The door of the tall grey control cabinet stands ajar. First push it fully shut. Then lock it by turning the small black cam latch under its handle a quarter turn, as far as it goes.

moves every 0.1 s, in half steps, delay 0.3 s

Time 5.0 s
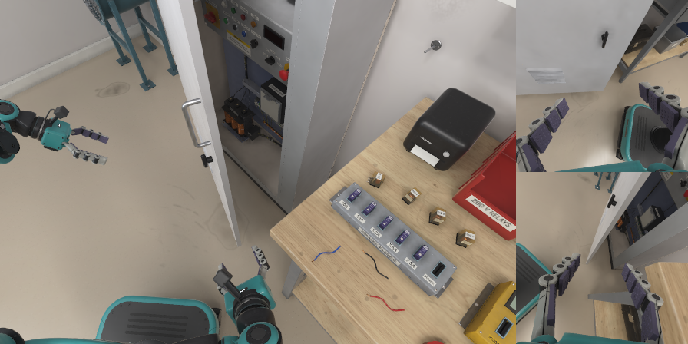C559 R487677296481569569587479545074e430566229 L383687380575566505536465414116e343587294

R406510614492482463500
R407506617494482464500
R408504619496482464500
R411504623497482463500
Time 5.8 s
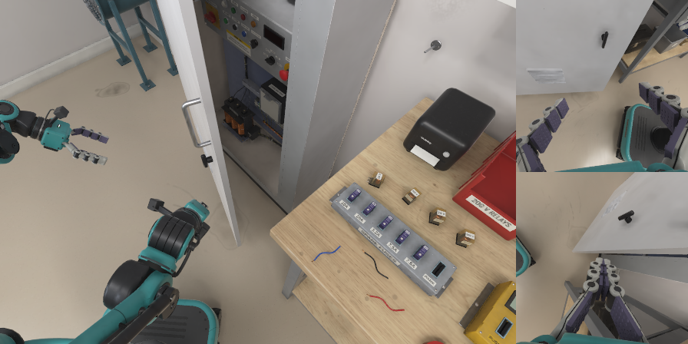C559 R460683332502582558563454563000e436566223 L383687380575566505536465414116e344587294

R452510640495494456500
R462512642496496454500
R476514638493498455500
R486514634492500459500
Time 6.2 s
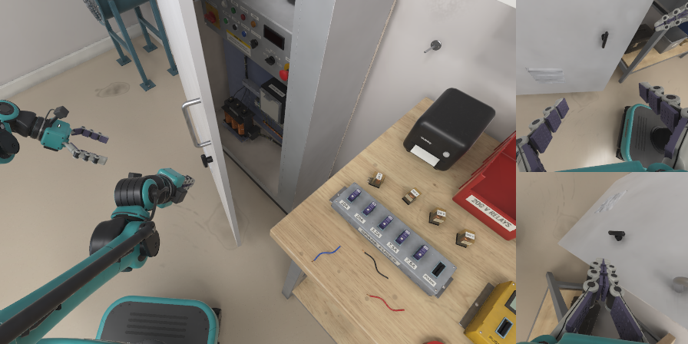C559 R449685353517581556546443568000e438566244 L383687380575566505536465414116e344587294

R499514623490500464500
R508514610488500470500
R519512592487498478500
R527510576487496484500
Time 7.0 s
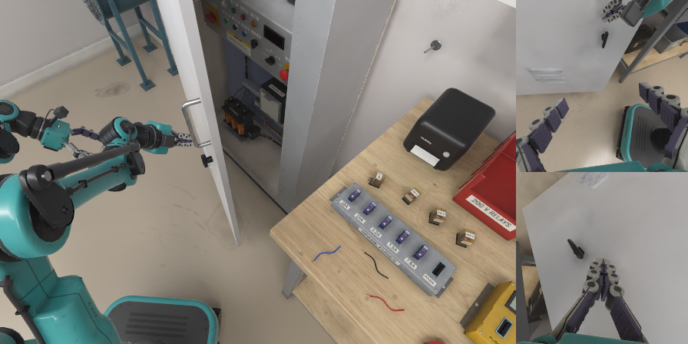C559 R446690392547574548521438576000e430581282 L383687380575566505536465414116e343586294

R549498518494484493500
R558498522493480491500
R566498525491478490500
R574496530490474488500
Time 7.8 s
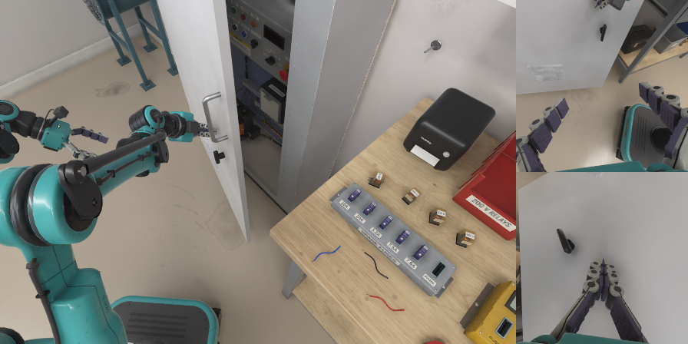C559 R462690401546574548504444583000e436585287 L383687380575566505536465414116e343587294

R600496557484462479500
R598496558486462480500
R590496557485464482500
R584496555487466482500
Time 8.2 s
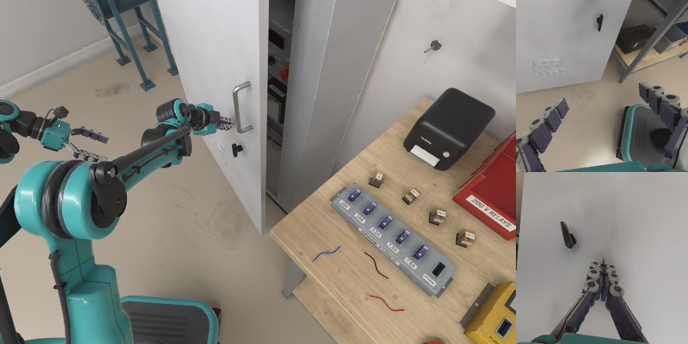C559 R476690409544575550483452586000e443588290 L383687380575566505536465414116e343587294

R573496551489470483500
R562496545490474486500
R552496539492478488500
R543496533493482489500
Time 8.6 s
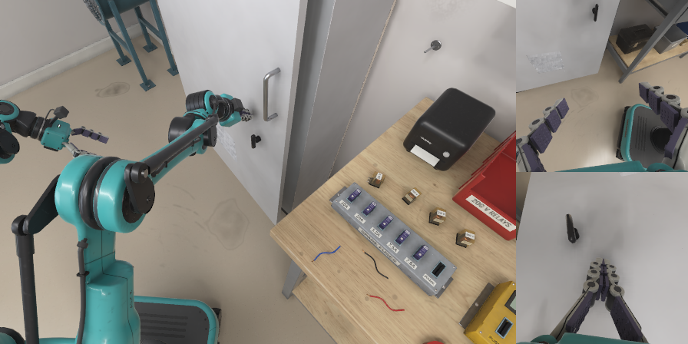C559 R491690418541575552461462584000e449593295 L383687380575566505536465414116e343586294

R534496528496488492500
R530496524498492495500
R525496520
hold
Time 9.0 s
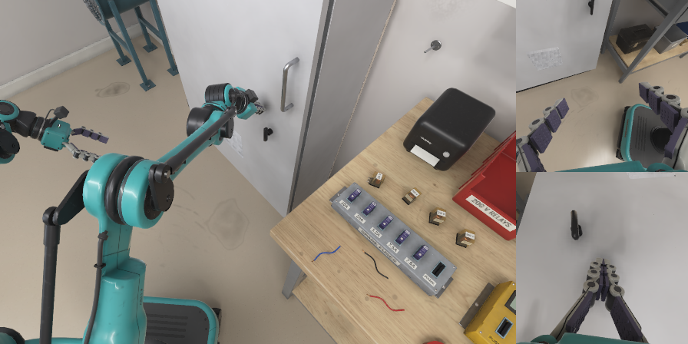C559 R500690425539575554448470580000e454598299 L383687380575566505536465414116e343586294

hold
hold
R512498509507502492500
R504500500509502486500
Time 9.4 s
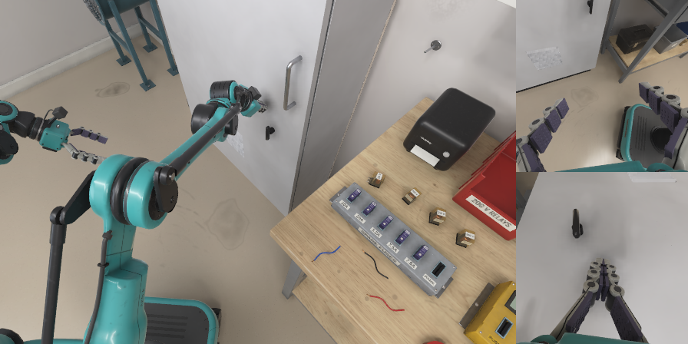C559 R502690426537576553445472579000e455600300 L382687379575566505536465414116e343587294

R496504492511502481500
R489510483511500476540 L501498498
R483520472513500471540
R477530459515502465540
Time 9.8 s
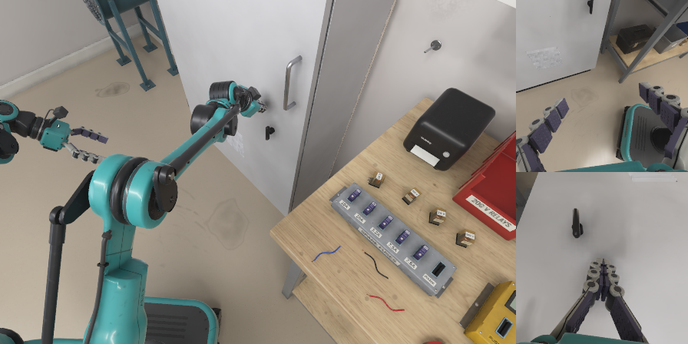C559 R501690426539575554444473578000e455599299 L382687380575566505536465414116e343587294

R473534453517502459540 L499496497
R474536450519502456540
R480542456518500453540 L499496497
R487548461518500451540
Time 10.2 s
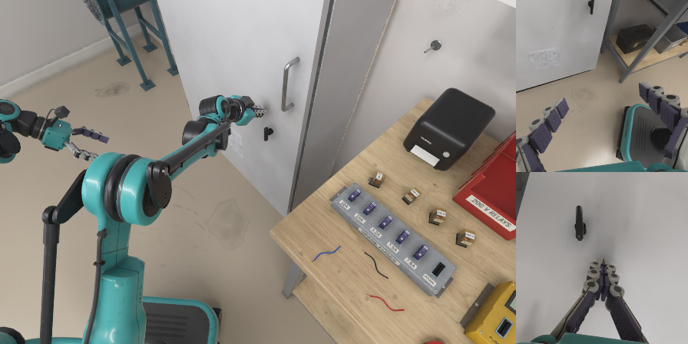C559 R500694423549565558441476577000e452598299 L383687380575566504536464414116e344587294

R494548466518502451500
R500548470520502452500
R507546475520502452500
R511544481520502452500
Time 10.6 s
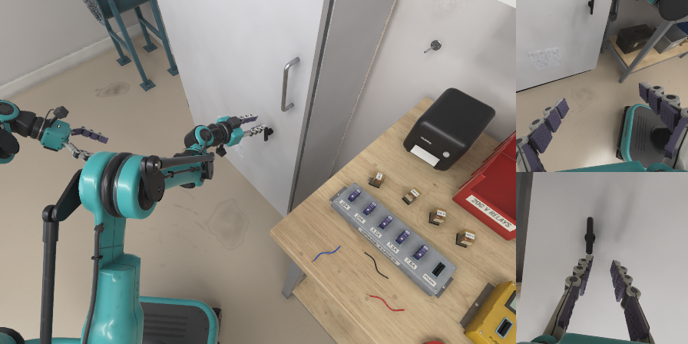C559 R496700416563544564436484575042e447604304 L383687380575566505536465414116e343586294

R514542486517502455500
R514536490515500459500
R509524493511500472500
hold
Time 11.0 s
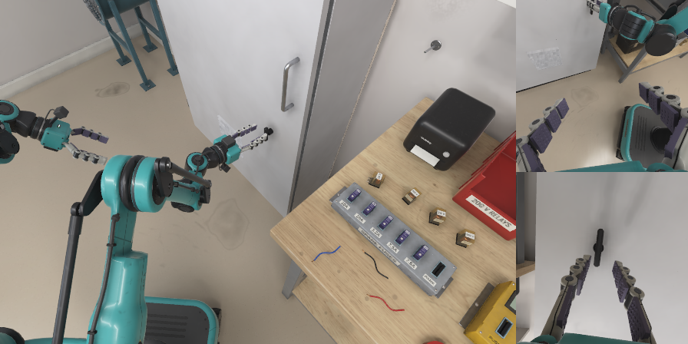C559 R497708412572519567433493574041e446620313 L383687380575566505536465414116e343586294

hold
hold
hold
R500496500
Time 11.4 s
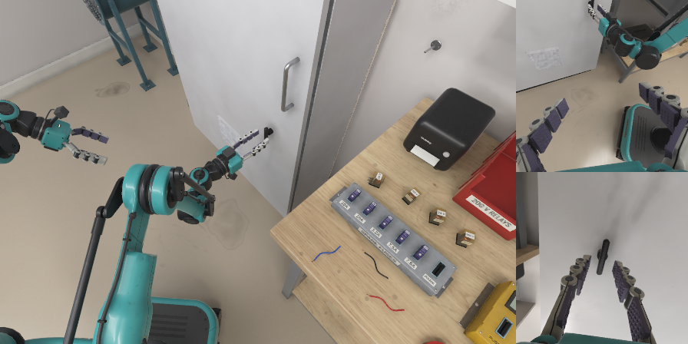C559 R499714411574501568432500574041e447634318 L383687380575566505536465414116e344586294

hold
hold
R501494498
R501492498
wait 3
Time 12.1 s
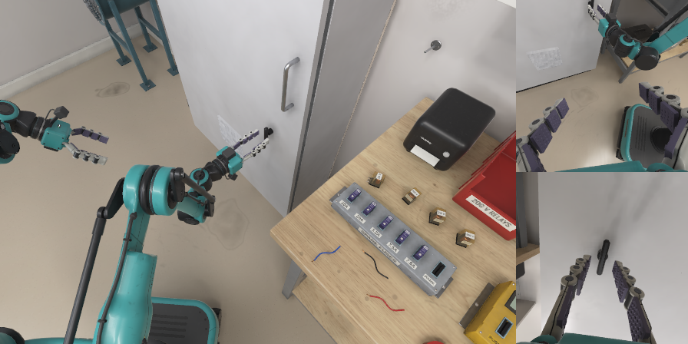C559 R499714411574500567433500574041e447635318 L383687380575566505536465414116e344586294

hold
R509500510
R519504518
R523506524
R523506519
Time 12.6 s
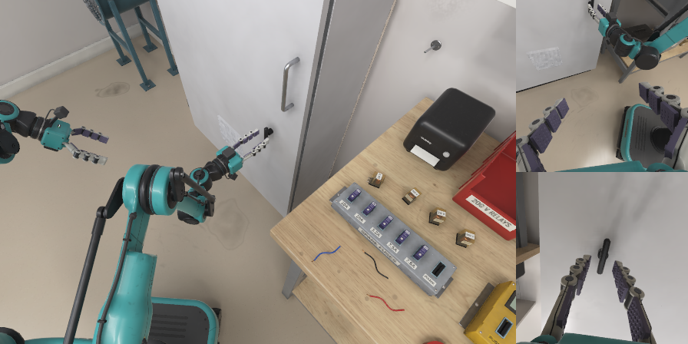C559 R499713411574500567433500574041e447634318 L383687380575566505536465414116e343586294

R515502512
hold
hold
R500496500500500500460
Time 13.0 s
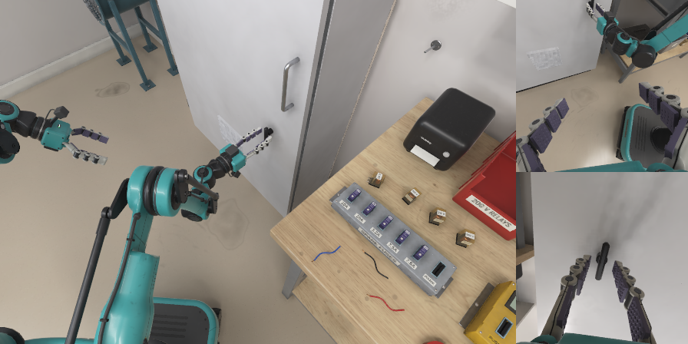C559 R502714414574500567433500574041e448636318 L383687380575566505536465414116e343586294

hold
hold
hold
hold
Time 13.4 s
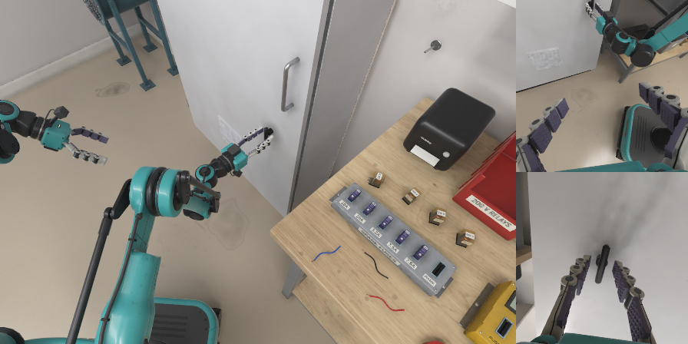C559 R503715415574500567433500574041e449637318 L383687380575566505536465414116e344586294

hold
R500496500
R508496507
R516496515
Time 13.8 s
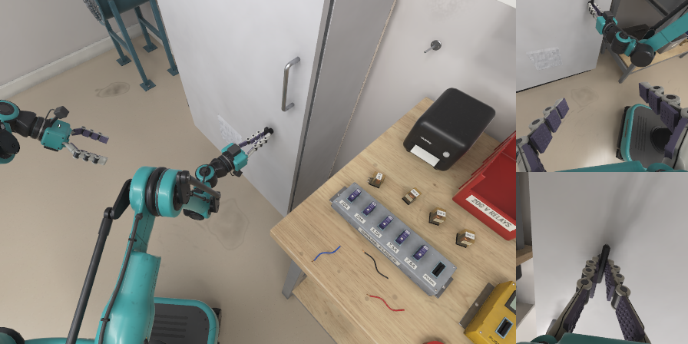C559 R503715415574500567433500574011e449637318 L383687380575566505536465414116e343586294

R524496522
R525496524497500497500
R525496524478500479500
R522496521454500457500
R522496521427500432500 L502498501
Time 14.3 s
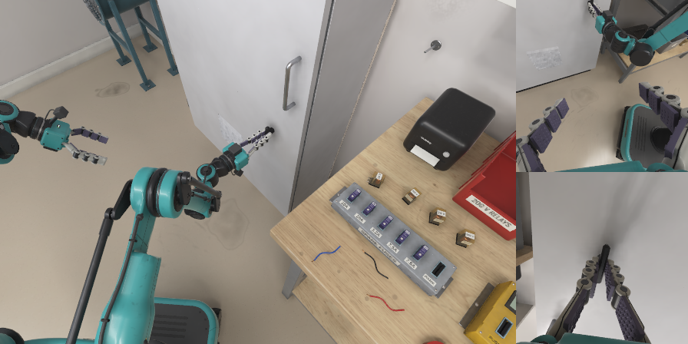C559 R504715416574501567433500574011e450637318 L382687379575566505536465414116e343587294

R522496521409498417500
R522496521400498407500 L502498501
R522496521395498403500
R524496522394498401500
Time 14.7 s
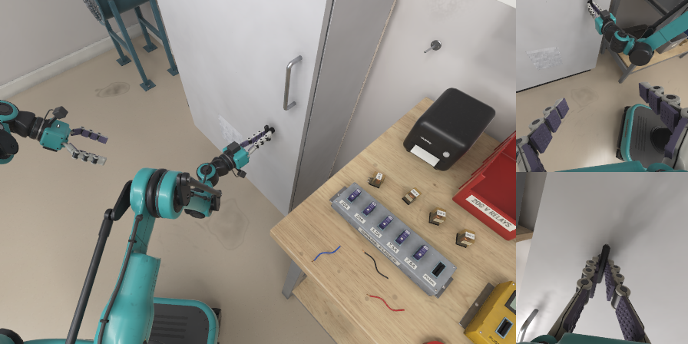C559 R504715416574501567437533570011e450638318 L382687379575566505536465414116e343587294

R524496522395498403500
R522496521406498414500
R523496519424498429500
R523496519450496451500
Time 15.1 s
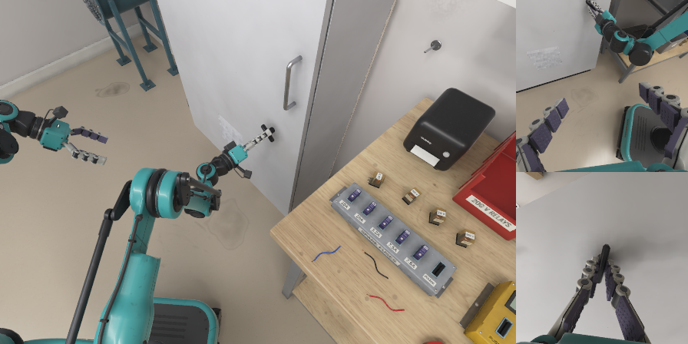C559 R504715416575501566468588534011e449638318 L382687380575566505536465414116e343587294

hold
hold
R523494519491498490500
hold
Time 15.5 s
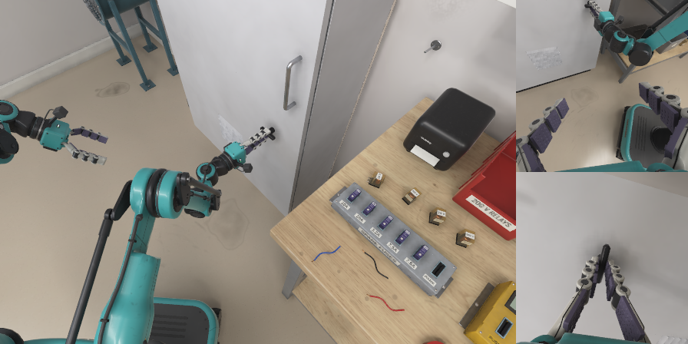C559 R504715416575500566501600498012e449638318 L382687380575566505536465414116e343587294

hold
R512494509498498495500
R502494501501498498530
R501494498502498501500
R502494501
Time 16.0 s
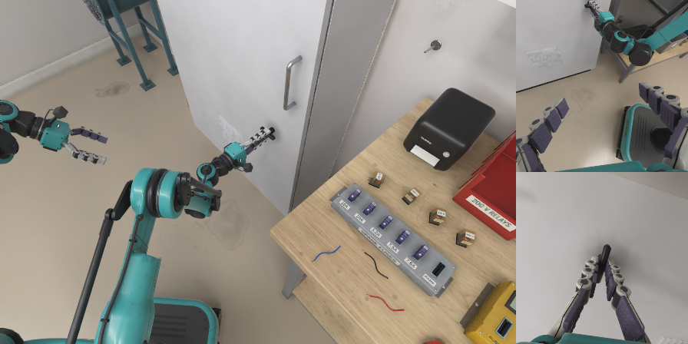C559 R504715416574500567502600497012e450638318 L382687380575566505536465414116e343587294

R503496499
R496496494 L501496498
R481494482497500501500 L499496497
R465492468494500504540
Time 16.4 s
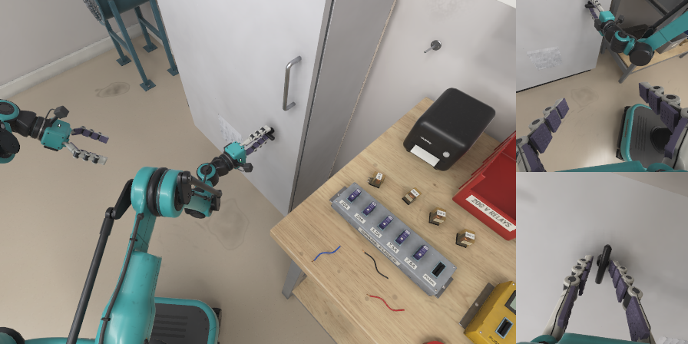C559 R504715416574500567502600498042e450638318 L383687380575566504536464414116e344587294

R444486449489500511540
R434476437483500517540
R431460434478500524540
R432448436475500527534
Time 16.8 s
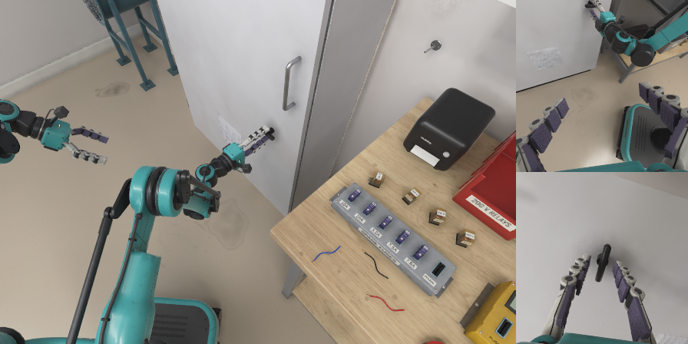C559 R502715414574502567501600496042e449636318 L383687380575566505536465414116e343586294

R441442446475502527500
R452446456478502524500
R470460472485500516500
hold
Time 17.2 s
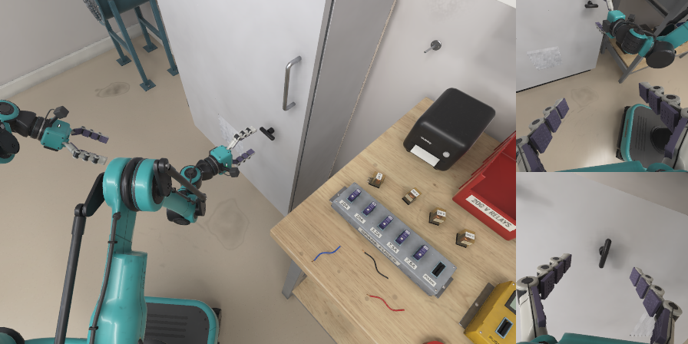C559 R492710405573516567490599486108e443620314 L383687380575566504536464414116e343587294

hold
hold
R501496498
hold
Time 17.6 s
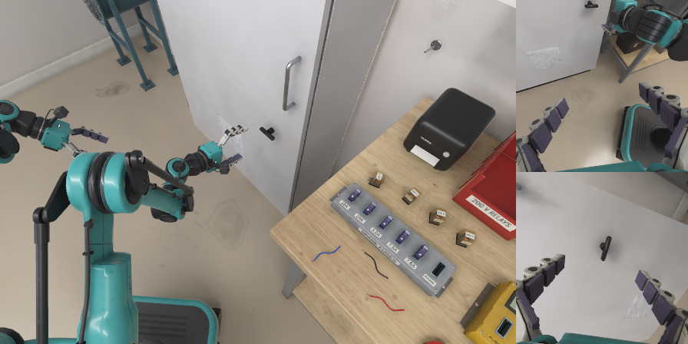C559 R485703399571530564480595477116e440606306 L383687380575566504536464414116e343587294

hold
hold
hold
R501498496
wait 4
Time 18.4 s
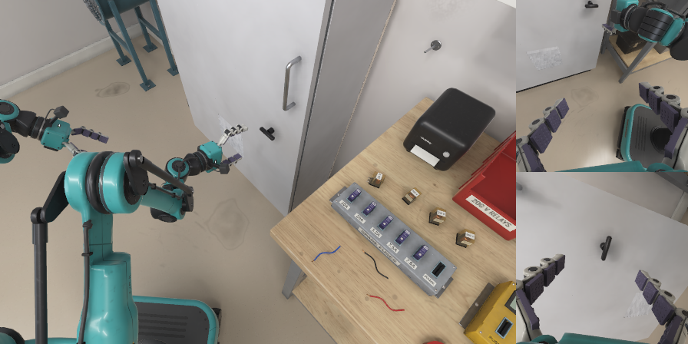C559 R485703399570531564480595477116e440605306 L383687380575566505536465414116e343587294

hold
hold
hold
hold
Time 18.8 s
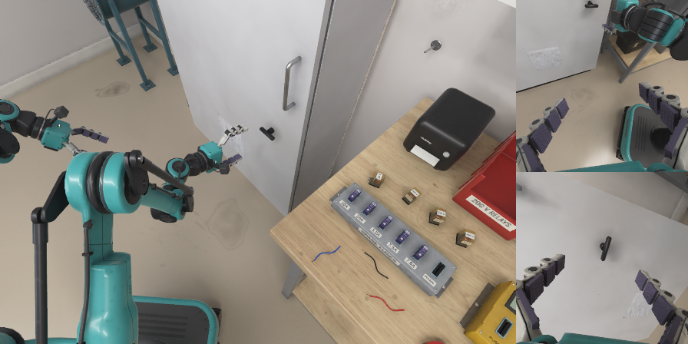C559 R485703399570531564480595477116e440606306 L383687380575566505536465414116e343587294

hold
hold
hold
hold
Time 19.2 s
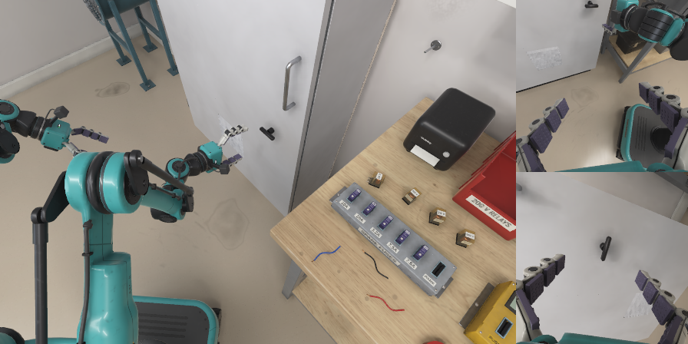C559 R485703399570531564480595477116e440606306 L383687380575566505536465414116e343587294

done
